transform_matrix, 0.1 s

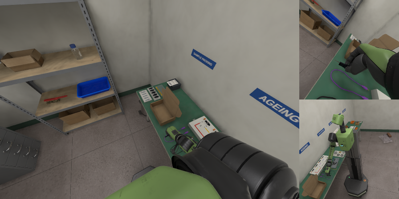R 306 -290 93, 16 -7 -98, 99 0 17, 3, tips 15 38 124, 24 55 125, 7 55 125, -10 42 59. Base. Camera 120 -34 857, 57 -28 -77, -44 -90 0
matrix: 0.015 0.986 0.165 0.306 0.998 -0.003 -0.071 -0.290 -0.069 0.165 -0.984 0.093; gripper: 0.003; thumb: 0.015 0.038 0.124; index: 0.024 0.055 0.125; middle: 0.007 0.055 0.125; ring: -0.010 0.042 0.059
base: 0.000 0.000 0.000

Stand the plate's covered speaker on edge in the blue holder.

matrix: 0.014 0.986 0.166 0.306 0.998 -0.003 -0.070 -0.289 -0.068 0.166 -0.984 0.093; gripper: 0.000; thumb: 0.016 0.044 0.122; index: 0.023 0.053 0.125; middle: 0.006 0.054 0.124; ring: -0.010 0.041 0.060
base: -0.038 0.000 0.000
